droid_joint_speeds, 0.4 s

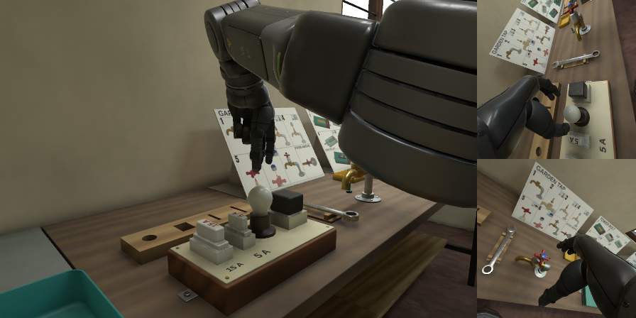R joints 135 11 -84 98 -90 96 -93, 433 49 299, 0 0 -100, 100 0 0, 96, tips 15 -12 123, 21 106 124, 4 106 125, -13 107 122, -28 104 102. L joints 53 94 -24 101 117 -78 -34, 406 438 181, -1 1 -100, -70 71 1, 57, tips 15 -11 125, 24 -83 125, 6 -83 125, -10 -41 64, -21 -39 59. Torso joints 186. Camera -34 746 276, 85 -50 -17, -51 -86 -1

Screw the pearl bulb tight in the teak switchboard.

[0.00, 0.00, 0.00, 0.00, 0.00, 0.00, 0.00, 0.00, 0.000, 0.000, 0.000, 0.000, 0.000, 0.000, 0.000, 0.000, 0.000, 0.000, 0.000, 0.000, 0.000, 0.000, 0.000, 0.12, -0.16, 0.53, 0.30, -0.82, -0.40, 1.70, 0.41, 0.000, 0.000, 0.000, 0.000, 0.000, 0.000, 0.000, 0.000, 0.000, 0.000, 0.003, 0.002, 0.000, 0.000, 0.000, 0.001]
